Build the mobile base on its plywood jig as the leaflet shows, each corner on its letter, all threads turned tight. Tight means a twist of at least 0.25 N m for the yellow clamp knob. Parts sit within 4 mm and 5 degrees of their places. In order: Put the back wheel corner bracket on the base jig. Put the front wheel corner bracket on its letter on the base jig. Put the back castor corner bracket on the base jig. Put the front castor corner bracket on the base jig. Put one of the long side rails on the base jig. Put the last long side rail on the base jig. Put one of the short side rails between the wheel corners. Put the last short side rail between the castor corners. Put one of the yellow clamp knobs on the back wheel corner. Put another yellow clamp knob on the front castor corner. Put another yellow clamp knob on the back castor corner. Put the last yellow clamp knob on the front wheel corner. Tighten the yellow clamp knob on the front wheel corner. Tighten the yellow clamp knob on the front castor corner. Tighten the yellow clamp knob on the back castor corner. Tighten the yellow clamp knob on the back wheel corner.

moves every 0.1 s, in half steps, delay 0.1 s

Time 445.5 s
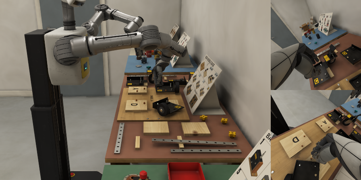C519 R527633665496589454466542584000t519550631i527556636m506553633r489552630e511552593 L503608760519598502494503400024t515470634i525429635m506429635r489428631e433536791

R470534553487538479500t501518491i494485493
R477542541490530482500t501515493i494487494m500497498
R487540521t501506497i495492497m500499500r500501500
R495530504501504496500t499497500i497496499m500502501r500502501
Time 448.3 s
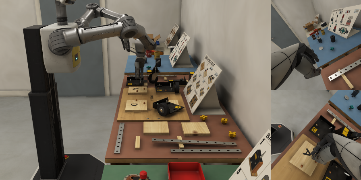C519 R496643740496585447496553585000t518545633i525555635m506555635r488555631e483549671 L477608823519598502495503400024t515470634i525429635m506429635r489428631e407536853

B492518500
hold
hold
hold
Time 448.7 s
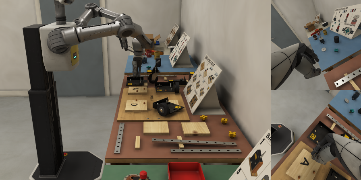C519 R493643749496585447496553585000t518545633i525555635m506555635r488555631e479549679 L473608832519598502495503400024t515470634i525429635m506429635r489428631e404536862

hold
hold
hold
hold
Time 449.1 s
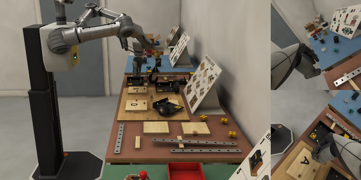C519 R493643748496585447496553585000t518545633i525555635m506555635r488555631e479549679 L473608831519598502495503400024t515470634i525429635m506429635r489428631e403536861

hold
hold
R500488492t499500500i499499499m500501500r500501500
R502480485502498501500t499494500i500505500m500507500r500508500
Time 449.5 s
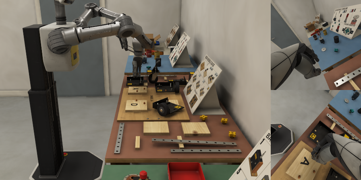C519 R493643748496585447496553585000t518545633i525555635m506555635r488555631e479549679 L474608831519598502495503400024t515470634i525429635m506429635r489428631e404536861

R508478470505494503500t498488501i501514502m500511500r500515501 L496498499
R514482456508492506500t498487501i500510500m500512500r500511500
R517486447510492505500i500511500m500510501r500509500
R519490446510490505500m500506500r500505500
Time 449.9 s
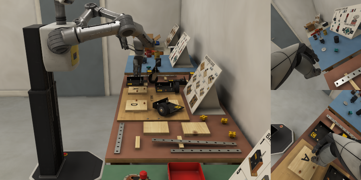C519 R495640741496587450491549587017t516533634i525566636m506567635r488568631e481548668 L473608831519598502495503400024t515470634i525429635m506429635r489428631e403536861

R517494447510490505500t500498500
R518496449508490506500
R518494449508490506500
R518494449508490506500
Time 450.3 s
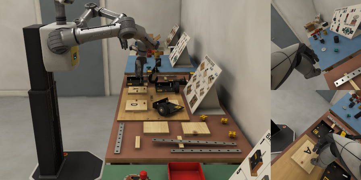C519 R499639732497590456484543589025t515530634i525571636m506571635r488572632e482549658 L473608831519598502495503400024t515470634i525429635m506429635r489428631e403536861

R517496447510492505500
R517498445509490503500
R519498440510488505500
R525498432512486505500
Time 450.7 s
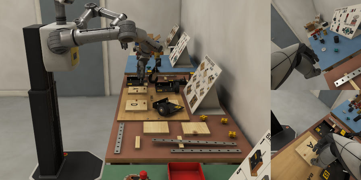C519 R503638721497593463475536590025t515530634i525571636m506571635r488572632e482553642 L473608831519598502495503400024t515470634i525429635m506429635r489428631e403536861

R530500413514484506500
R536498399519482507500
R540498390519480507500
R540498390519478507500
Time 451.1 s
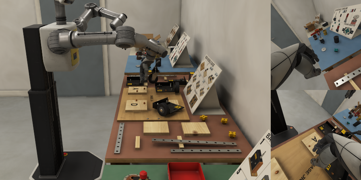C519 R509638706497596472465525590025t515530634i525571636m506571635r488572632e480558629 L473608831519598502495503400024t515470634i525429635m506429635r489428631e403536861

R537498395518478505500
R535500402518478503500
R532500413516480504500
R528500420513484502500
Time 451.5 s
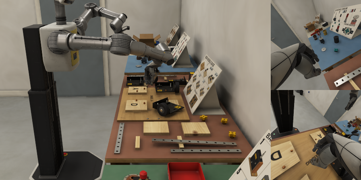C519 R517638684497599485450511586025t515530634i525571636m506571635r488572632e475565615 L473608831519598502495503400024t515470634i525429635m506429635r489428631e403536862

R525502425511484501500
R524504428511484501500
R525508430511484501500
R525514430513486500500
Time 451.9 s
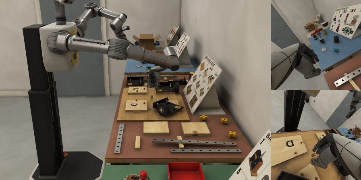C519 R523639669496600495440502580025t515530634i525571636m506571635r488572632e473569611 L473608831519598502495503400024t515470634i525429635m506429635r489428631e403536862

R524524434511486501500
R520534442508488500500
R511538461506492498500
R503532482
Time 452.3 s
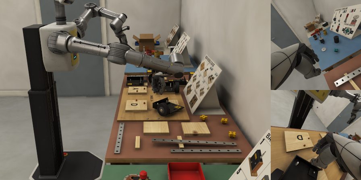C519 R528644656496600503433495574025t515530634i525571636m506571635r488572632e473576611 L473608831519598502495503400024t515470634i525429635m506429635r489428631e403536862

R498518494
R498506499
hold
hold
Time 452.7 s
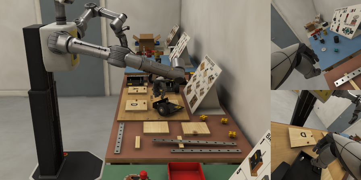C519 R529648654497600504432495573025t515530634i525571636m506571635r488572632e473579612 L473608831519598502495503400024t515470634i525429635m506429635r489428631e403536862

hold
hold
hold
R498498501
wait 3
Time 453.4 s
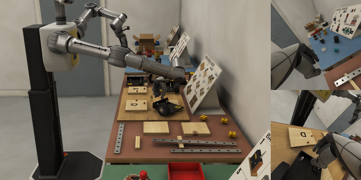C519 R529649654497600504432495573025t515530634i525571636m506571635r488572632e473579612 L473608831519598502495503400024t515470634i525429635m506429635r489428631e403536862

R496508501
R495518504
R495530504
R497536503
R498534501
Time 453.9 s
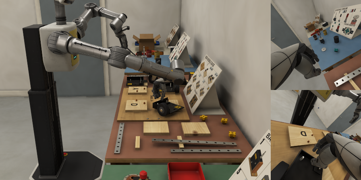C519 R529652655497600504432495573025t515530634i525571636m506571635r488572632e473581613 L473608831519598502495503400024t515470634i525429635m506429635r489428631e403536862

R498524499500500500500
R497514497
hold
hold
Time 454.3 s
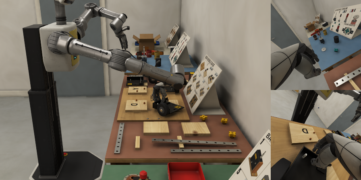C519 R529658655496600504432495573025t515530634i525571636m506571635r488572632e473585616 L473608831519598502495503400024t515470634i525429635m506429635r489428631e403536862

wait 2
Rt501505500i500495500m500497501r500496500
Rt501506500i500494500m500496501r500494500
Rt501506500i500493500m500495500r500494500
Rt501505500i500493500m500494500r500494500
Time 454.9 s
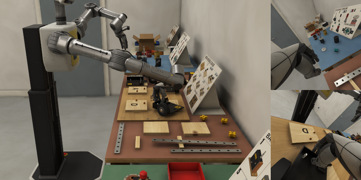C519 R529658655496600504432495573019t516534634i525568636m506569636r488569632e473585616 L473608831519598502495503400024t515470634i525429635m506429635r489428631e403536862

Rt501504500i500493500m500494500r500494500
Rt501504500i499493500m500494500r500494500
Rt501504500i499493499m500494499r500494499
Rt501504500m500494499r500494499
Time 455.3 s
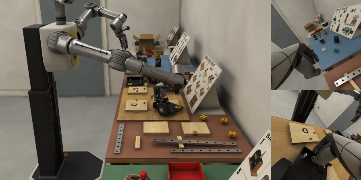C519 R529658655496600504432495573004t517540634i525559636m506561636r488560632e473585616 L473608831519598502495503400024t515470634i525429635m506429635r489428631e403536862

Rt501505500i500498499m500495500
R498498499498500499500t501509497i499493498m500498499r500499500
R498498499494500495500t502519492i498488495m500496497r500497499
R496498501491500490500t503527487i496483492m499494495r500495498
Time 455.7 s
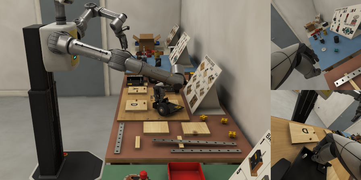C519 R529658655497600503432496573000t517541635i525558636m507558636r488558632e473584615 L473608831519598502495503400024t515470634i525429635m506429635r489428631e403536862

R496496499488500489500t503526488
R496496499488500487500t503526489i496483493m499493497
R494494502488500487500t503526489m500493497
R494494502488500487500t502526489
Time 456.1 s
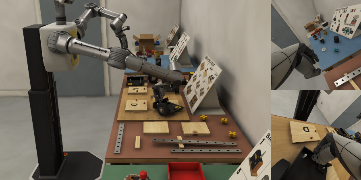C519 R529658655504600495431506573000t517542634i522557635m506558634r488557631e473580612 L473608831519598502495503400024t515470634i525429635m506429635r489428631e403536862

R494494502488500487500t502527488i501483493
R496494499488500487500t502527488
R496494501488500487500t502527488
R494494502486500488500t502527488r501498499
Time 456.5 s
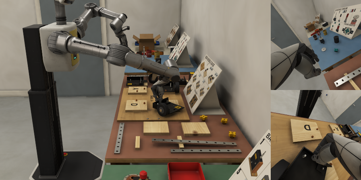C519 R529658655514598485432521571000t517541634i518556636m506557634r488555631e472575609 L473608831519598502495503400024t515470634i525429635m506429635r489428631e403536862

R494494502485500486500t502528488i503482493m500495498
R494492502487500485500t501528488i503482492
R494492502490500486500t501527488r500499500
R496492501491500490500t501528488i503482492e504478507
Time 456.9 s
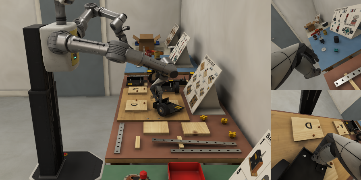C519 R529658655522595476435532568000t517541635i518556636m506556635r489555631e472571608 L473608831519598502495503400024t515470634i525429635m506429635r489428631e403536862

R496486499494502494500t501528488
R496476501496502495500t500528487i501483492
R498464499497500497500t500529487i498486494
R498452501t501529487
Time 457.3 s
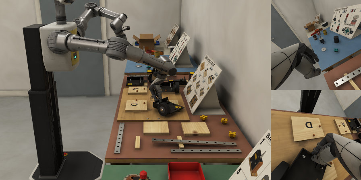C519 R529656655526593472437538568001t517540635i524556636m506558635r489556631e472567608 L474608831519598502495503400024t515470634i525429635m506429635r489428631e403536862

R496454501t501529487i501482492m500492496
R496462501t501529487i498483493m499490495
R498468499t501531487i496487495
Rt501532487i494493498m499491496
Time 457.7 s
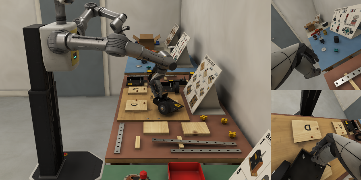C519 R529649655526593473436538567005t516537635i530555635m507560636r489557632e471563607 L473608831519598502495503400024t515470634i525429635m506429635r489428631e403536862

Rt502532486i495490496
Rt502532486i495486494m500489495
R498504499t501517492i495483492r500497499
Rt501516493
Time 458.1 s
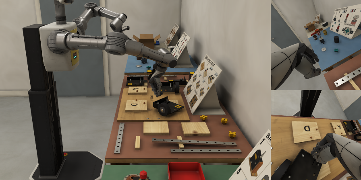C519 R529646655526592472437539567000t519552631i527557636m506554634r489554631e471561607 L473608831519598502495503400024t515470634i525429635m506429635r489428631e403535862

Rt501516493 L499498498
Rt501516492
Rt501517492
R497492497t501516492
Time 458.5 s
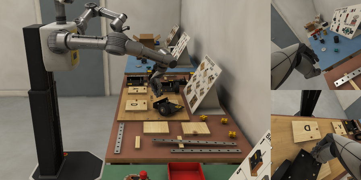C519 R529647655527592471437539567000t519552631i528556636m506553633r489552630e471562607 L473608831519598502495503400024t515470634i525429635m506429635r489428631e403536861

R498480499t500509496i494489495m500498499r500501500
R495458506500502500500t500500499i496494498m500501501r500502501
R491434517500506500500t499494501i497497499m500503501r500503501
R483426539502510501500t499494501
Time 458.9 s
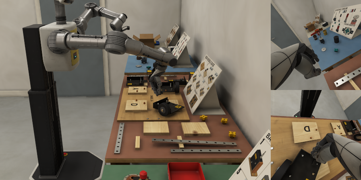C519 R529643656526592471437539567000t519550631i527557636m506554634r489553630e471559607 L473608831519598502495503400024t515470634i525429635m506429635r489428631e403536862

R473432563502516501500i499497499
R468450581503520503500
R467468590501522504500
R463482593501524504500
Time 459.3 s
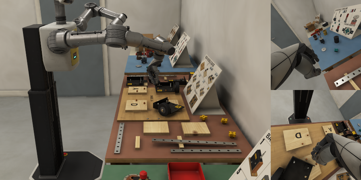C519 R524630667523593470444538574000t518545632i526556636m506556634r489555631e471552609 L473608831519598502495503400024t515470634i525429635m506429635r489428631e403536862

R462490595502526501500
R462494595502526501500
R462498593502524501500t500501500e519488555
R462498595501524502500i499498499
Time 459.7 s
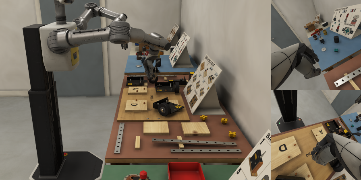C519 R517627687515593467457537583000t518545632i526555636m506556634r489555631e475549618 L473608831519598502495503400024t515470634i525429635m506429635r489428631e403536861

R462498595501524502500
R462498595501524502500
R462498595501524502500
R463500591500524500500
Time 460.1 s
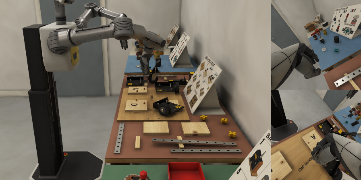C519 R509627708508593464472537589000t518545632i526555635m506556634r489555631e479546632 L473608831519598502495503400024t515470634i525429635m506429635r489428631e403536861

R467500583500522500500
R467500577500520500500
R468502574500520500500
R470506574498520501500i499497499
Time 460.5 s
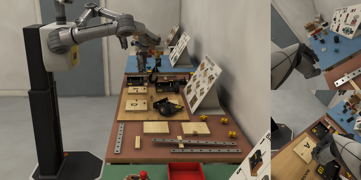C519 R502628726501593462486537592000t518545632i526556635m506556634r489555631e481543646 L473608831519598502495503400024t515470634i525429635m506429635r489428631e403536861

R472512573498518501500
R471522569498518501500t500501500
R473534563499516498500
R479538546499512498500i499497499
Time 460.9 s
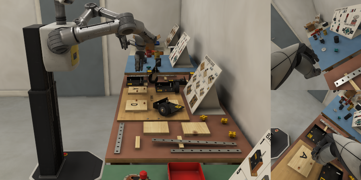C519 R496632743494592460500540592000t518545633i526555635m506556634r489555631e481544664 L473608831519598502495503400024t515470634i525429635m506429635r489428631e403536861

R489538524
R495528506500502500500t500501500
hold
R497502497
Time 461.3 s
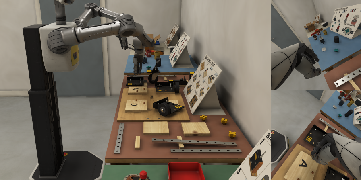C519 R494638748493591460504540591000t518545633i525555636m506556634r489555631e481547669 L473608831519598502495503400024t515470634i525429635m506429635r489428631e403536861

hold
hold
hold
hold
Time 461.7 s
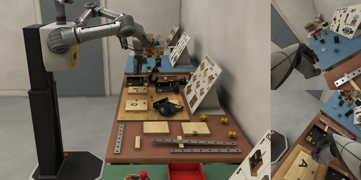C519 R494639748493591460504540592000t518545633i525555636m506556634r489555631e481547669 L473608831519598502495503400024t515470634i525429635m506429635r489428631e403536861

hold
hold
hold
R499498496
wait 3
R497484497 L500500485500496500500
R496468493502498499500 L501504470498492501500
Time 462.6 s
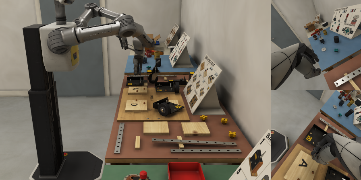C519 R494639748493591460504540592000t518545633i525555636m506556634r489555631e481547668 L473608831519598502495503400024t515470634i525429635m506429635r489428631e403536861

R494454473502490501500 L507512441494486502500
R493448450504480505500 L510518417492480502500
R489452430507472508500 L513522398492476502500
R488462420507468510500 L514524389490472503500
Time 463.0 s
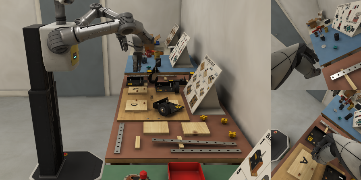C519 R493631743495592461497539592000t518545633i525555636m506556634r489555631e481543662 L475611821518598501504500400024t515470634i525429635m506429635r489428631e418536858

R486474414505466511500 L514524387491472505500e631518437
R484480413505464509500 L514526387491472505500e623506425
R482482407505460509500 L514526389491472505500e613500418
R481484397505456511500 L514524389489470503500e598494411
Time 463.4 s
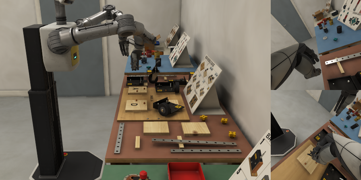C519 R491625727499594465473533590000t518545633i525555636m506556634r489555631e481544644 L478616798516599499524495403024t515470634i525429635m506429635r489428631e444539845

R482484386505452511500 L514524387489470503500e588502412
R480486381505448511500 L514524387491472505500
R480484381505446511500 L515524391491474505500
R480486381503448510500 L515524397491474505500
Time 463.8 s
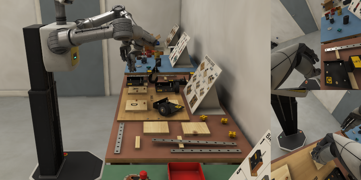C519 R488622705504595470442526577000t518545633i525555636m506556634r489555631e477547625 L481622775514599496544490411024t515470634i525429635m506429635r489428631e463540827

R480484381503448510500 L513524406490476503500
R478484381500448508500 L509526414490478503500
R479484383500446508500 L509530420490478503500
R481484382500446506500 L510534424493480504500e533536438
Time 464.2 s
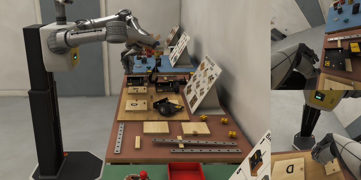C519 R484619681509597476417520551000t518545633i525555636m506556634r489555631e470547608 L483627755511599493559488421024t515470634i525429635m506429635r489428631e474547812

R480484381500446506500 L511546432492482502500
R480484381497448505500 L508554445494486502500
R479484383497448503500 L505550467496492501500
R480484385497446503500e447478449 L501538489
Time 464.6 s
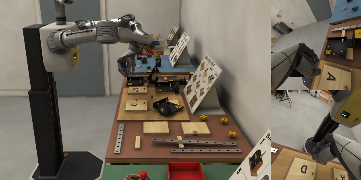C519 R481616657514597482403517517000t518545633i525555636m506556634r489555631e460545594 L485637740510599491570487430024t515470634i525429635m506429635r489428631e480556800

R479484383495446504500 L500522500
R479482383494446502500 L497508503498500499500
R481484382494448500500
R481484382494448500500
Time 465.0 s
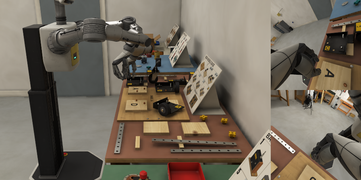C519 R477613630520597488405516474000t518545633i525555636m506556634r489555631e442540579 L486642739510599490571486431024t515470634i525429635m506429635r489428631e481559799

R481484382493446498500i500498500
R479482383493446498500
R481484389491450499500i499497499 L499498502
R482484399491456497500
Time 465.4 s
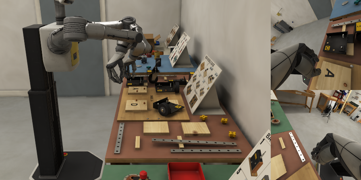C519 R473610606525597493421516441000t518545633i526556636m506556634r489555631e421538568 L486642738510599490571486431024t515470634i525429635m506429635r489428631e481559799

R486488425493466498500
R489490451495476497500
R495494476
hold
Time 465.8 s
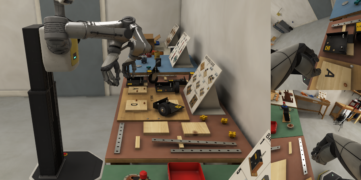C519 R471608592527596496435515425000t518545633i525555636m506556634r489555631e409537565 L486642738510599490571486431024t515470634i525429635m506429635r489428631e481559799

R498498501498500501500
R499500502
hold
hold
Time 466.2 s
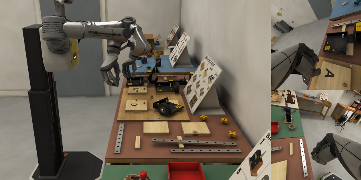C519 R471608591528596495437515424000t518545633i525555636m506556634r489555631e408537565 L486642739510599490571486431024t515470634i525429635m506429635r489428631e481559799

hold
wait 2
R498496507 L497500505
hold
hold
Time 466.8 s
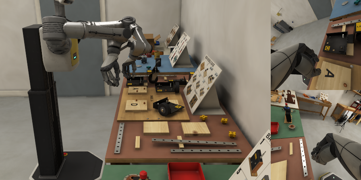C519 R471608592528596495436515424000t518545633i525555636m506556634r489555631e408537565 L486642739510599490571486431024t515470634i525429635m506429635r489428631e481559799

R499498502 L499498502
L499498502
hold
B502497500
B505490500
B511481500
